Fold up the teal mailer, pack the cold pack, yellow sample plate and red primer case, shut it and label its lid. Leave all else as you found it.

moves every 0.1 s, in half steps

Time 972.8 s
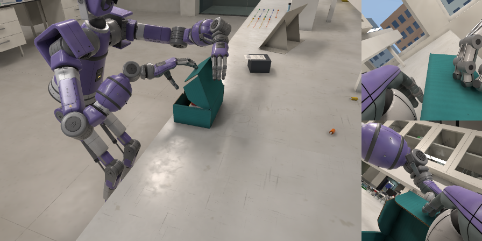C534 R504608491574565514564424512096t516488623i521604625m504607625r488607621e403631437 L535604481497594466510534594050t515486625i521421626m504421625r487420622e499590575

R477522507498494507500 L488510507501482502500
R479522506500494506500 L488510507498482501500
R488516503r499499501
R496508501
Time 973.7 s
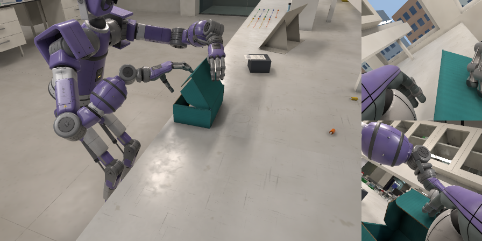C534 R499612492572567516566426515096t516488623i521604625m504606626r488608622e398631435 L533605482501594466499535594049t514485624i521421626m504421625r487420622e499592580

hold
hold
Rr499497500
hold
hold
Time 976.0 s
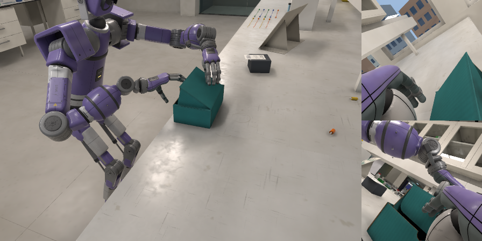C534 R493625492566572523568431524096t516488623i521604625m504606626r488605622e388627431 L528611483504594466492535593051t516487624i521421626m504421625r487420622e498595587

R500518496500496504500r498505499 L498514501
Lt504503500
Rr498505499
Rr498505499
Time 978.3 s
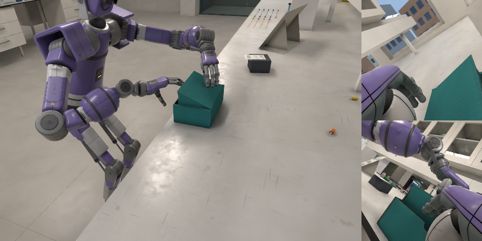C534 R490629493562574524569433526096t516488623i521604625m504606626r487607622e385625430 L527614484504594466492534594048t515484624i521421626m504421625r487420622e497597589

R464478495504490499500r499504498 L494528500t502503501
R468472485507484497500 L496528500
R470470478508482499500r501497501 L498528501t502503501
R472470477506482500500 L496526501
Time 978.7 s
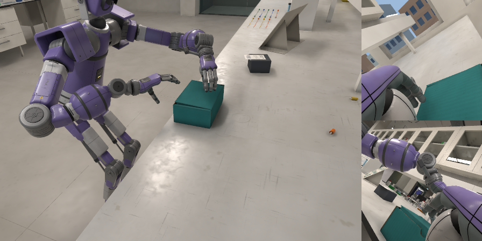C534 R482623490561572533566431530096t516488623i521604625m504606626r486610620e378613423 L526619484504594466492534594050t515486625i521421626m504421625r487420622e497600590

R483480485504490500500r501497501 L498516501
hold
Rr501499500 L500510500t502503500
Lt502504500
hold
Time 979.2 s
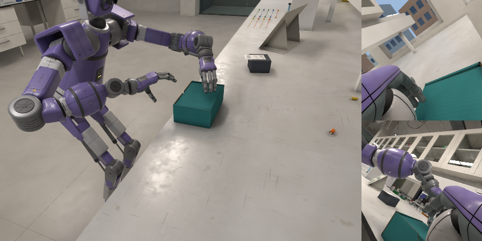C534 R480621489559572537565431532096t516488623i521604625m504606626r488607621e376606420 L526620485504594466492534594049t515485624i521421626m504421625r487420622e496600590

hold
Lt502505500
hold
hold
R502502499 Lt502505500
hold
hold
Lt502506500
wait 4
Lt503506501
hold
hold
hold
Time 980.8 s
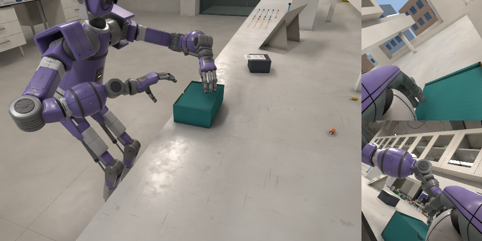C534 R480621488559572537565431532096t516488623i521604625m504606626r488607621e376606420 L526620484504594466492535593049t515485624i521421626m504421625r487420622e496601590

hold
hold
Lt503507500
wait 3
Lt503507501
R496496495497498503500 L500498500
R487492477490494513500 L500470500
R478488459483492522500 L495450515503498501500
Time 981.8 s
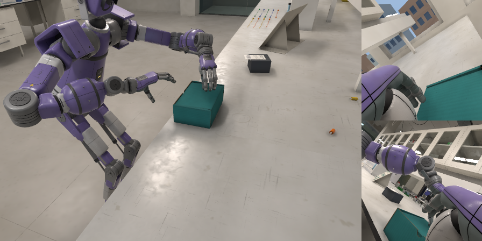C534 R478620485554577535568436537096t516488623i521604625m504606626r488607621e376600418 L526616485504594466491534594055t517491625i521421626m504421625r487420622e497599590

R473484453480494525500 L483454550507498502500t499497500
R471484453480494525500 L472474582512500502500t498495500
R471486460481492527500 L466490595514500503500t498494499e488480578
R472486457481492527500 L465498602516500502500e482478585
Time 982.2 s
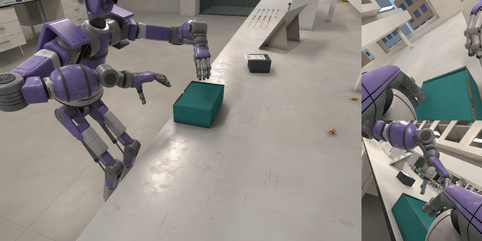C534 R472618475536590524576457549096t516488623i521604625m504606626r488607621e372584415 L519611502503597474490526596051t516487625i521421626m504421625r487420622e496595602

R471486458481490527500 L465502602518500502500e475480583
R471486458481492527500 L465502602519500503500e470480578
R473486459481492527500 L464502600517500504500
R474488456481492527500 L465502602519500503500
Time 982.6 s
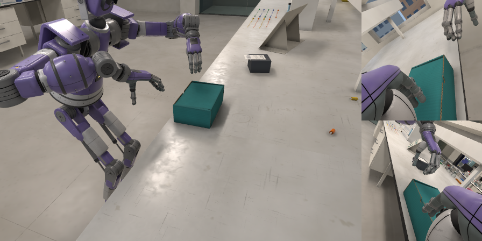C534 R465615465517598512579479558096t516488623i521604625m504606626r488607621e371581415 L512611524502599486489514598050t515486624i521421626m504421625r487420622e489591619

R474486456480492525500 L464502604518500502500
R472488457480492525500 L465502602518500502500
R472488457479492528500 L465502602517500504500
R479490463482494524500 L465502602517498504500
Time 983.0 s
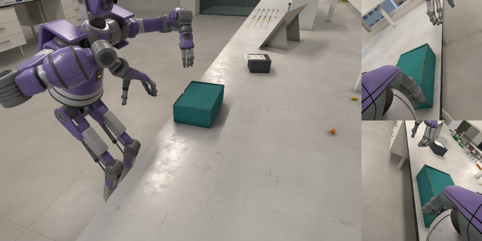C534 R458612456498600498576503565096t516488623i521604625m504606626r488607621e374581415 L504612546501600498489502599050t515486624i521421626m504421625r487420622e479586635

R490494480 L466502604519498503500
R498500494 L470502587516500502500
L483500550
L495500515
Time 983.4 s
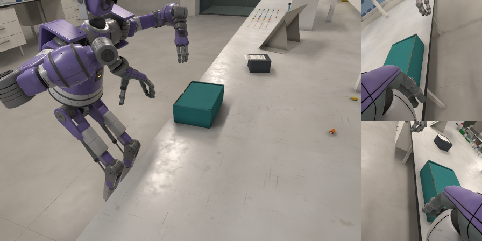C534 R457612454495600496576507565096t516488623i521604625m504606626r488607621e376581414 L499612561500600506488494599050t515486624i521421626m504421625r487420622e467581646

hold
hold
hold
hold
hold
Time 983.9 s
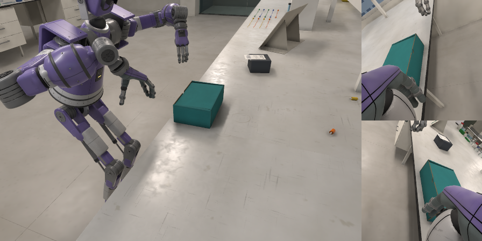C534 R457612454495600496576507565096t516488623i521604625m504606626r488607621e376581414 L499612561500600507488493599050t515486624i521421626m504421625r487420622e467581646

R500500500
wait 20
B501500500
B507500499
B512500499
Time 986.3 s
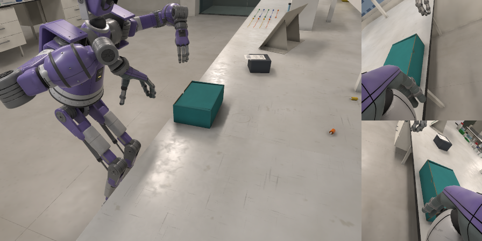C534 R458612454495600495576507565096t516488623i521604625m504606626r488607621e377581414 L500612560500600506489494599050t515486624i521421626m504421625r487420622e468581645

B509500500
B503502500
B500505500
B499510500
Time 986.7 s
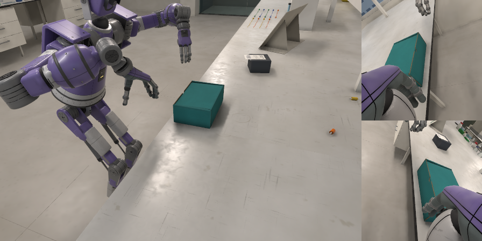C534 R460612454495600496576506565096t516488623i521604625m504606626r488607621e379581414 L502612561500600507489493599050t515486624i521421626m504421625r487420622e471581645

B500516500
B500521500
B500524500
B500528500
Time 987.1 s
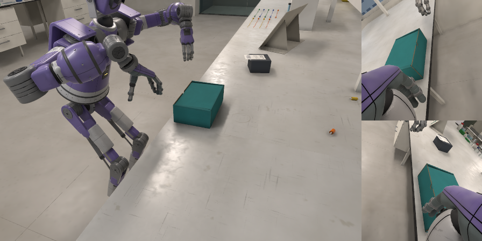C534 R464612463495600496576507565096t516488623i521604625m504606626r488607621e382581422 L506612569500600507489493599050t515486624i521421626m504421625r487420622e473581653

B500531500
B500533501
B500535501
B500537500
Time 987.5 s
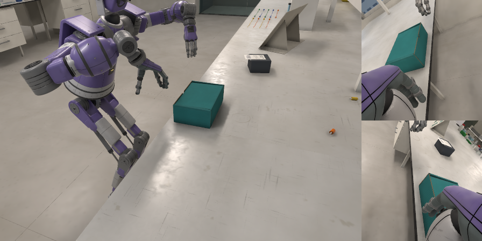C534 R470612476495600496576507565096t516488623i521604625m504606626r488607621e388581435 L511612583500600507488493599050t515486624i521421626m504421625r487420622e478581666

B500538500
B500538500
B500537501
B500535500
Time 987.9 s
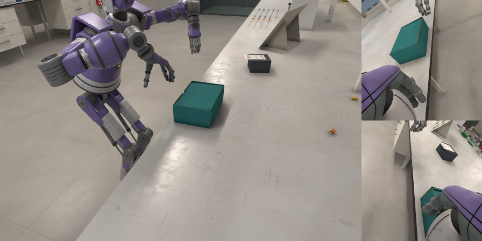C534 R476612492495600496576507565096t516488623i521604625m504606626r488607621e394581450 L517612598500600506488494599050t515486624i521421626m504421625r487420622e484581681

B500533500
B500532500
B500528501
B500524500
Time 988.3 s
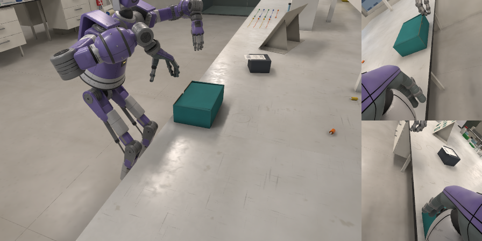C534 R481612504495600495576507565096t516488623i521604625m504606626r488607621e399581462 L522612611500600506488494599050t515486624i521421626m504421625r487420622e489581694

B500519500
B500514500
B500510500
R499500498 B500505500
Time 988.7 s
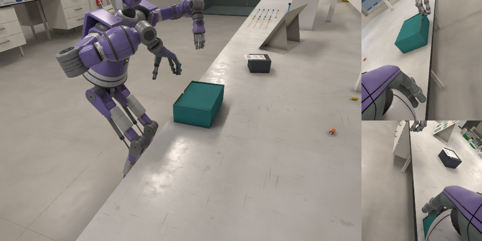C534 R482612509495600495576507565096t516488623i521604625m504606626r488607621e401581469 L524612616500600506488494599050t515486624i521421626m504421625r487420622e491581700

hold
hold
hold
hold
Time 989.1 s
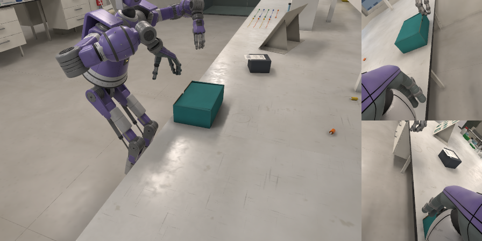C534 R482612508495600496576507565096t516488623i521604625m504606626r488607621e401581469 L524612615500600507488493599050t515486624i521421626m504421625r487420622e492581700

hold
hold
hold
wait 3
L531498507492486495500t500499500i500503499m500502500r500502500
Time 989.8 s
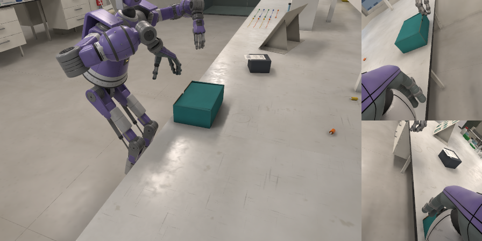C534 R482612509495600496576507565096t516488623i521604625m504606626r488607621e401581469 L524612616500600506487494599050t515486624i521421626m504421625r487420622e492581700

L561494513483470489500t500493500i500508499m500507500r500508500
L571494517480464488500t500488500i500512500m500512500r500512499
L571494517480464486500i500511500m500511500r500512499
L570496515480466486500t500492500i500504500m500505500r500506500
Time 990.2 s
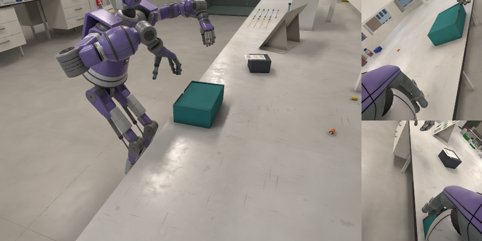C534 R482612509495600496576507565096t516488623i521604625m504606626r488607621e401581469 L540611619509599493463510592027t515475624i521433625m504433625r487432621e486579704

L570496515480466486500t500498500i500503500m500503500r500503500
L572496515480464486500t499498500
L572494515480464486500t500498499i500503499
L570494515478464487500t500499500i500501500
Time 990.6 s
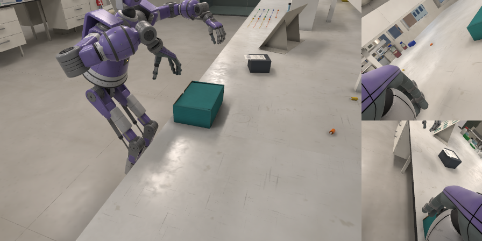C534 R482612509495600496576507565096t516488623i521604625m504606626r488607621e401581469 L556609621521596482442528577022t515472624i521436625m504434625r487434621e484578705

L572496515478464487500t500496499i500503499m500502499
L569498512480466486500t501490498i499506499m500503499
L570500509480466486500t500500501i500499500m500500501
L566504500485472489500i500497501m500499501
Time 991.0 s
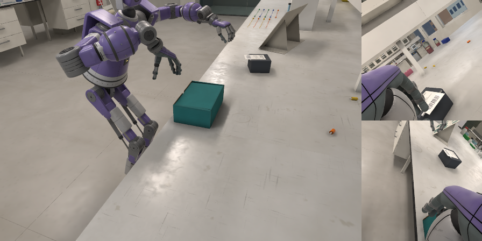C534 R482612509495600496576507565096t516488623i521604625m504606626r488607621e401581469 L572609623535590475429543555016t516468623i521438624m504436625r487434621e486580704

L567510489491480493500
L567520474494490496500
L562526465t500501500e552532458
L535518475
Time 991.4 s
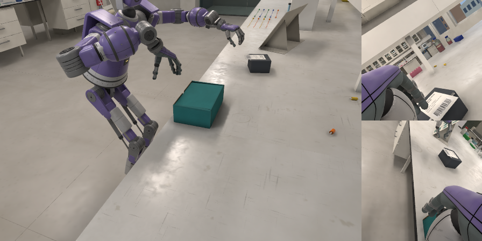C534 R483612509495600496576507565096t516488623i521604625m504606626r488607621e401581469 L585613618539588474426547549022t515471625i521435625m504435626r487434621e495587697

L513504490
hold
hold
hold
hold
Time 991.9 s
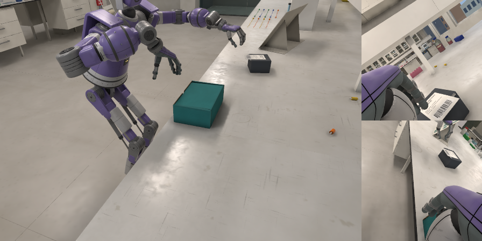C534 R482612509495600496576507565096t516488623i521604625m504606626r488607621e401581469 L585613618539588474426547549022t515472625i521435625m504435626r487434621e497588696

hold
hold
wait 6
L502510495493498488500
L502522489484498476500
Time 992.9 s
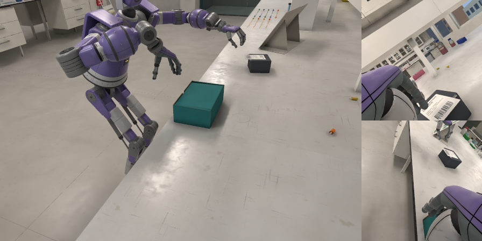C534 R482612509495600496576507565096t516488623i521604625m504606626r488607621e401581469 L586614617544585471429553546022t515472625i521435625m504435626r487434621e496588696

L498528484479500469500
L496526480479502469500
L496526478480502471500
L498526479479502469500
